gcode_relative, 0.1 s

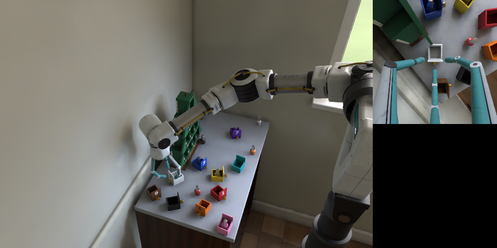R 646 -85 843, -10 -15 -98, -43 90 -9, 47, tips 0 -38 199, 32 19 200, -13 7 199. Base. Camera 210 758 1912, 29 -71 -64, -93 -37 -1

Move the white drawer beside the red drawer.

G91 G1 X-0.8 Y-1.1 Z-8.5 A0.0 B0.0 C0.0 S47.7
